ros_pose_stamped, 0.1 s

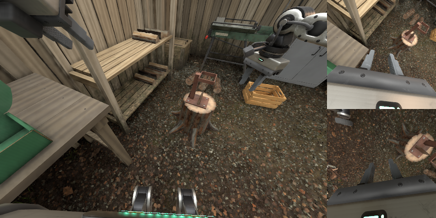R 513 -332 935, -1 2 -100, 93 37 0, 40. L 382 208 1126, 64 0 -77, 0 -100 0, 40. Base. Head 3 48. Camera 118 3 1209, 66 3 -75, 4 -100 0
right_pose: {position: {x: 0.5128, y: -0.3321, z: 0.9351}, orientation: {x: -0.560, y: -0.829, z: -0.007, w: 0.011}}
right_gripper: {position: 0.0402}
left_pose: {position: {x: 0.3823, y: 0.2083, z: 1.1258}, orientation: {x: -0.940, y: 0.003, z: -0.342, w: 0.001}}
left_gripper: {position: 0.0403}
base: {forward: 0.0000, left: 0.0000, turn_left: 0.000}
head: {pan: 0.044, tilt: 0.845}

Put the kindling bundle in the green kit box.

right_pose: {position: {x: 0.5129, y: -0.3319, z: 0.9351}, orientation: {x: -0.560, y: -0.829, z: -0.006, w: 0.011}}
left_pose: {position: {x: 0.3821, y: 0.2083, z: 1.1255}, orientation: {x: -0.939, y: 0.003, z: -0.343, w: 0.001}}
base: {forward: -0.0099, left: 0.0008, turn_left: -0.121}
